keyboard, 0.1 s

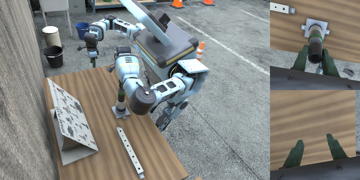R -251 788 1130, 0 100 1, -42 -1 91, 52. L -20 697 816, -1 100 -1, -40 1 91, 30. Base. Camera 954, 6 67 74, 100 -8 0

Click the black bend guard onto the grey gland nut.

L> w1 x30
